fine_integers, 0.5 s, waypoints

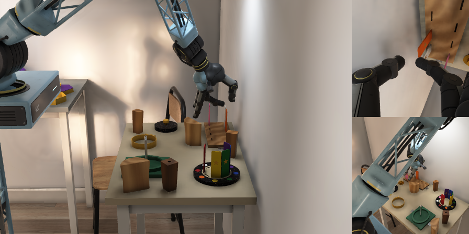R 761 326 948, 51 31 -80, -86 22 -47, 19, tips 0 -23 176, 30 123 159, 0 20 178, -30 122 159. Camera 561 -1280 1462, 1 94 -34, 100 -1 -1
76096,32587,94846,-16409,18932,-1473,1913,0,-2255,17557,3034,12273,15882,0,1988,17789,-3034,12205,15939

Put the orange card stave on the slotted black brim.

76141,33660,92657,-16685,18201,-1705,1974,0,-2268,17553,3034,12525,15637,0,2049,17788,-3034,12570,15581
